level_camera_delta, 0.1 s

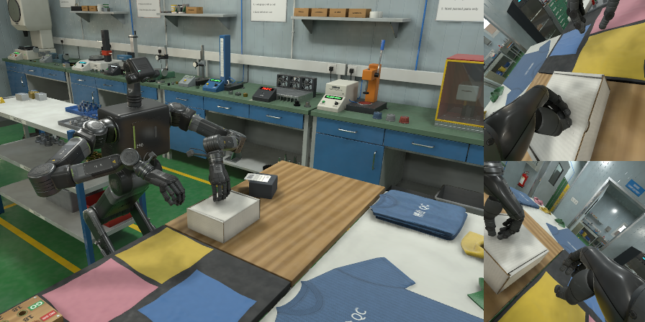R -238 672 1317, 33 94 -12, 88 -35 -32, 30, tips 15 25 124, 21 69 125, 4 69 126, -13 70 121, -28 72 109. L -103 736 1475, 0 100 1, -25 -1 97, 3, tips 15 -37 125, 21 -56 125, 4 -56 125, -12 -57 122, -28 -58 109. Base. Camera 1659, 0 36 93, 100 -1 0

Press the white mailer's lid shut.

R500500500500500500501t500500501i500500500l500500500 L500503500500500500501t500500500i500500500m500500500r500500500l500500500 B500500500
